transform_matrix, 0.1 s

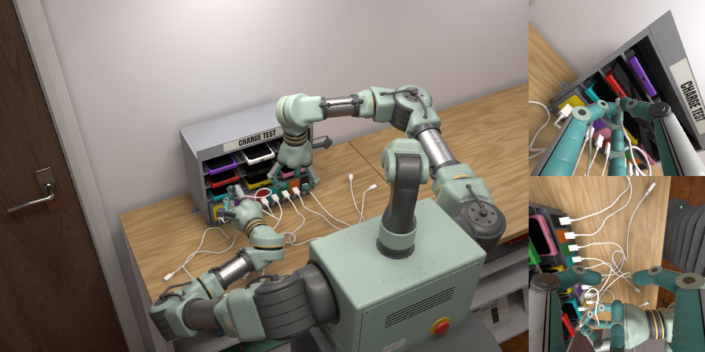R 499 -37 200, 0 0 -100, -81 59 0, 48, tips 0 -32 132, 28 16 133, -27 16 132. L 589 113 154, 100 1 -7, 7 -8 99, 1, tips 0 13 146, 1 -5 142, -7 -3 146. Base. Camera -544 495 1253, 69 -30 -66, -42 -91 -3
right matrix: -0.585 -0.811 -0.002 0.499 -0.811 0.585 0.004 -0.037 -0.002 0.004 -1.000 0.200; gripper: 0.048; thumb: 0.000 -0.032 0.132; index: 0.028 0.016 0.133; middle: -0.027 0.016 0.132
left matrix: -0.004 0.066 0.998 0.589 0.997 -0.079 0.009 0.113 0.080 0.995 -0.065 0.154; gripper: 0.001; thumb: 0.000 0.013 0.146; index: 0.001 -0.005 0.142; middle: -0.007 -0.003 0.146
base: 0.000 0.000 0.000

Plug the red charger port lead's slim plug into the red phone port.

right index: 0.027 0.016 0.133; middle: -0.028 0.016 0.132
left matrix: -0.027 0.061 0.998 0.602 0.977 -0.208 0.040 0.112 0.210 0.976 -0.054 0.154; gripper: 0.048; thumb: 0.000 -0.023 0.118; index: -0.031 0.018 0.104; middle: 0.032 0.019 0.101
